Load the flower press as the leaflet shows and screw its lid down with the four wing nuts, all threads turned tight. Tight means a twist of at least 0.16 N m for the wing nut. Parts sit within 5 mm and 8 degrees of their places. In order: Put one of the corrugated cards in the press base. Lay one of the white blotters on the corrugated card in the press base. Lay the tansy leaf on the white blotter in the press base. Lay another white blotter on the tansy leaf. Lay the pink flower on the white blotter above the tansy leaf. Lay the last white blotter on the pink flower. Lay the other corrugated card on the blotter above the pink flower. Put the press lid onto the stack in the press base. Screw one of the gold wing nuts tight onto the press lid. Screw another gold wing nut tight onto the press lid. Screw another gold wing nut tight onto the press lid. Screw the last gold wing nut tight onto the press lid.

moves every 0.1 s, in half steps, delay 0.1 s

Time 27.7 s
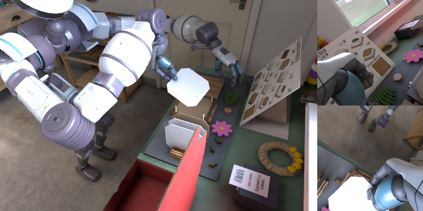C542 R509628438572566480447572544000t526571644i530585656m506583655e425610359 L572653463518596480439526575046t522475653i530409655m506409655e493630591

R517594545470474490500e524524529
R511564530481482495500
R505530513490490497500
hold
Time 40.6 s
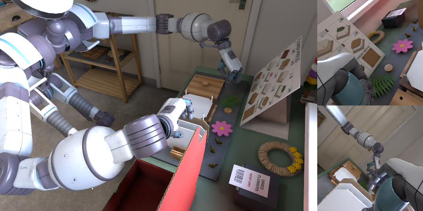C542 R509628374536589530533458585046t521525653i530591655m506592654e382632334 L571657463499600499440500580000t529446600i526439654m509446593e499625579

L477504457501436497500e514496463
L478502459502436499500
L475502458502436499500
R500500500 L476502460502436499500
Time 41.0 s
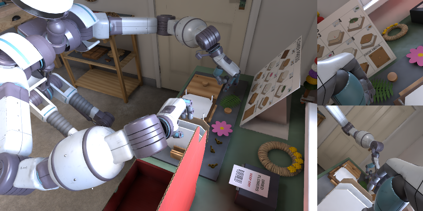C542 R509628374536589530533458585046t521525653i530591655m506592654e382632334 L567657455499600499412500547000t529446600i526439654m509446593e501625572

L476504460502436499500
L478508459502438499500e516502414
L481526467504448499500
L486544475504460500500
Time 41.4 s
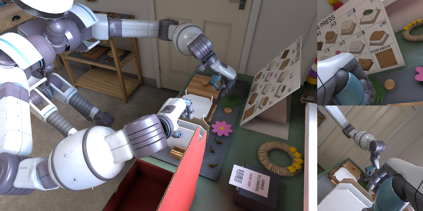C542 R509628374536589530533459585046t521525653i530591655m506592654e382632334 L562658447500600498400500504000t529446600i526439654m509446593e504627558

L491556488503478501500
L496552495502490499500
L498540501502498499500
L499526498
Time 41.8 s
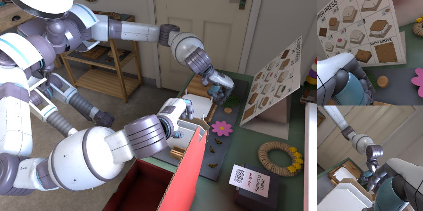C542 R509628374536589530533458585046t521525653i530591655m506592654e382632334 L560668443500600500401500485000t529446600i526439654m509446593e505631550

L500514500
hold
hold
L500500500
